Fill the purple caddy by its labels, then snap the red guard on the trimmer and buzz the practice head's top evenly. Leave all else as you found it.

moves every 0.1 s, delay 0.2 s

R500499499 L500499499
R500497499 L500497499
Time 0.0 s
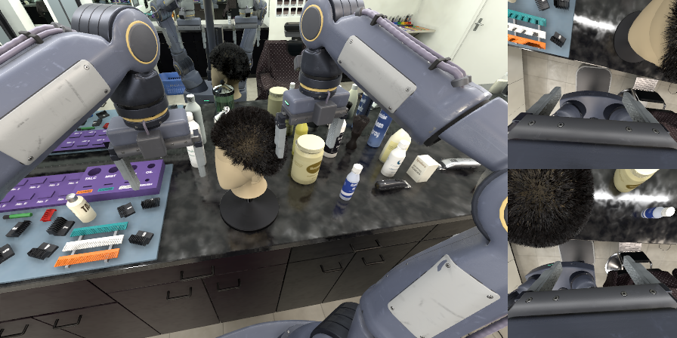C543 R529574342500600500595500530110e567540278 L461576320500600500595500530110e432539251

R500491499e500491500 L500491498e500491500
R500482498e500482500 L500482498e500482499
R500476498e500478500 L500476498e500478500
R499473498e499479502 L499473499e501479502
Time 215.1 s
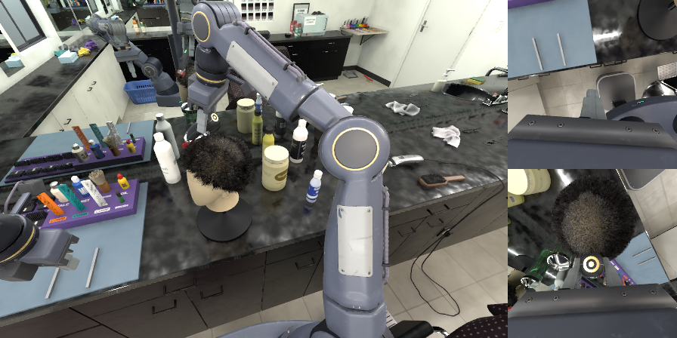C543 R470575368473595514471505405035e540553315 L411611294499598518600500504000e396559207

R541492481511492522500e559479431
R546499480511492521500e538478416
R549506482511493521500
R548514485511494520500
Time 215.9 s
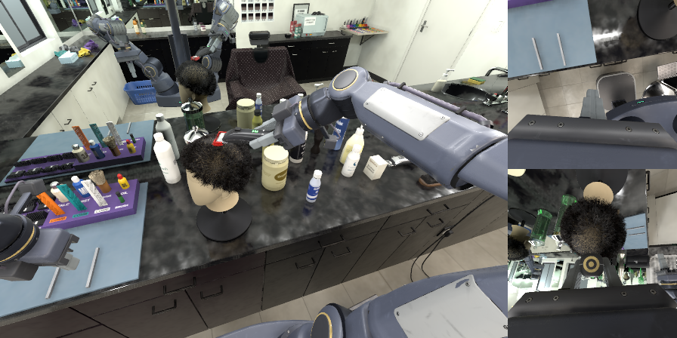C543 R503579357422557527481521404035e569540266 L411611294499598518600500504000e396558208

R518535499510497512500
R510530501507498511500
R504522502505498510500
R499512502503499505500
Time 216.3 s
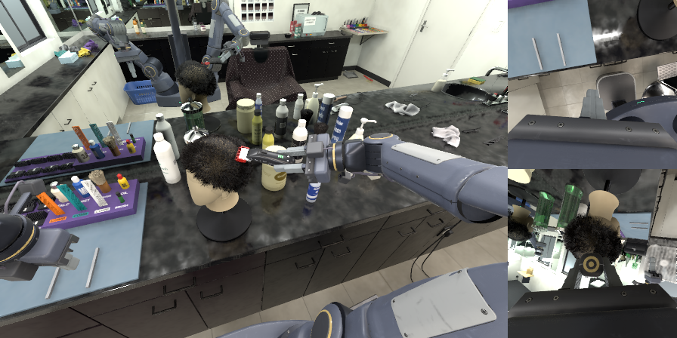C543 R516594355411533531480533408035e569540267 L411611294499598518600500504000e396558208

R494503501501500500500
R493496498500501496500
R494491497499501494500
R493485496498502493500
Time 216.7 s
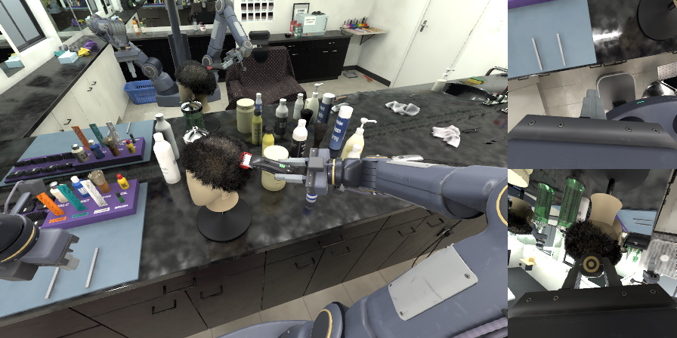C543 R516601356408524531479535409035e571541274 L410611294499598518600500504000e396558207

R491482497498503492500
R490482497499502492500
R489484497499502493500
R488485498499502494500
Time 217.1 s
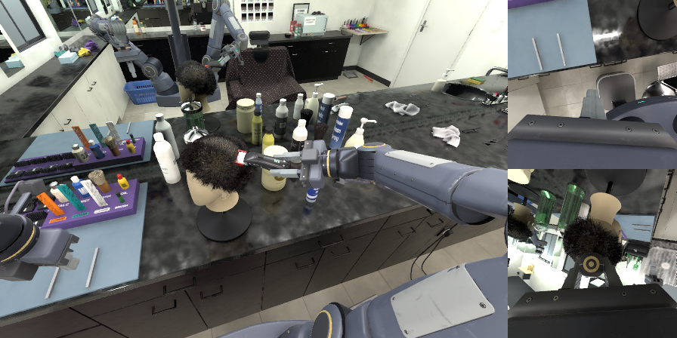C543 R512596355412535533480535409035e569539266 L411611294499598518600500504000e396558207

R488486498499502494500
R488487499499502494500
R487488499499502494500
R486489499498502494500
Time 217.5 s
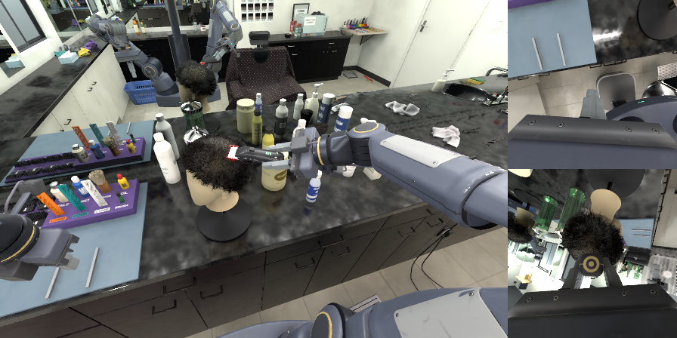C543 R507589354418545535481536409035e568539260 L411611294499598518600500504000e396558208

R486489500498502494500
R485490500498502493500
R485491500498502492500
R485491500499502492500
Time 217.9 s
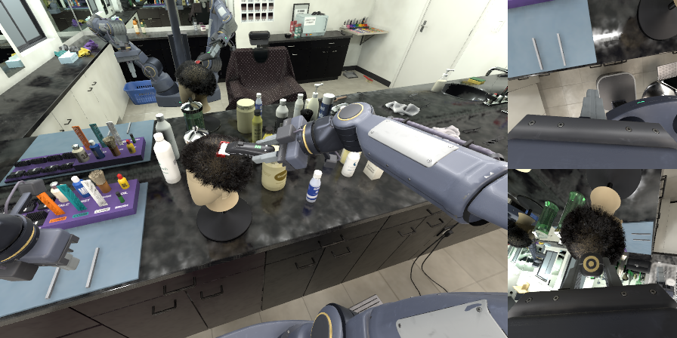C543 R501584354424554536482535408035e568539259 L411611294499598518600500504000e396558208

R485492501499502492500
R483492501498503492500
R481493502498503491500
R479495503498503490500
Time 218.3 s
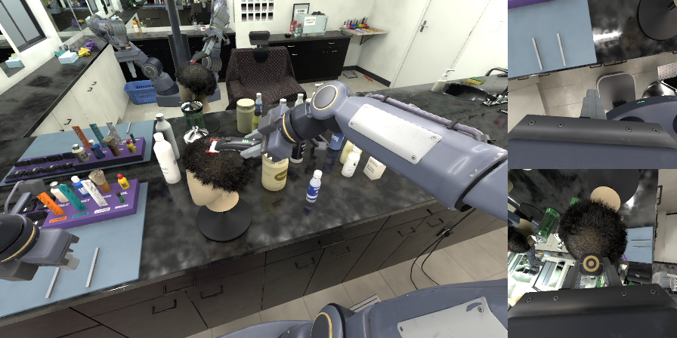C543 R494581355432564537484535408035e569539263 L411611294499598518600500504000e396558208

R479495503497503490500
R480496503497504489500
R481496504498504488500
R482497504498504488500
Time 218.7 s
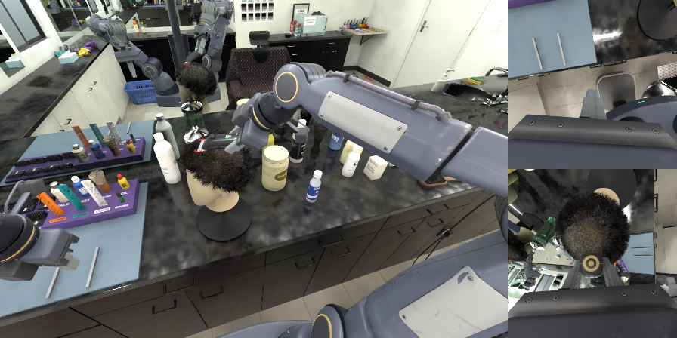C543 R485579356445575536485534407035e572542278 L411611294499598518600500504000e396558207

R483498504498504488500
R483499503498504488500
R483500503497504488500
R483500504497504486500
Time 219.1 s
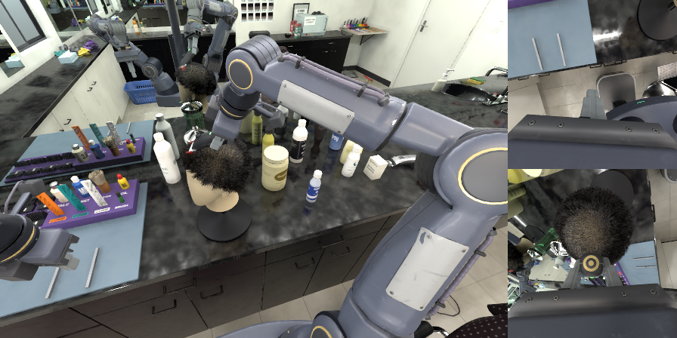C543 R477578358462585536486533407035e565546298 L411611294499598518600500504000e396558207

R483500504497504485500
R489500501498503489500
R495499499
R499495498501500501500
